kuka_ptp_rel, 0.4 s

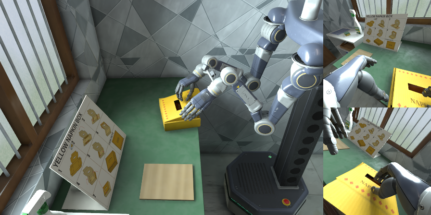R joints -19 21 6 99 15 -68 -4, 547 -19 912, 18 29 -94, 91 32 28, 18, tips 15 30 125, 21 63 125, 4 64 125, -13 64 121, -28 65 109. L joints -18 23 4 115 -22 -94 61, 520 145 973, 38 -33 -87, -67 -74 -1, 96, tips 15 12 123, 21 -106 124, 4 -106 125, -12 -107 122, -27 -102 103. Torso joints 573. Base. Camera 560 1091 1730, 8 -78 -62, -100 -6 -6

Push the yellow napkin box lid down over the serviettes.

R: PTP_REL {A1 -2.17, A2 -4.77, A3 -1.17, A4 1.97, A5 -6.25, A6 6.86, A7 2.86}
R: GRIP(21.7)
L: PTP_REL {A1 5.87, A2 10.21, A3 1.24, A4 -14.98, A5 13.99, A6 0.32, A7 -21.26}
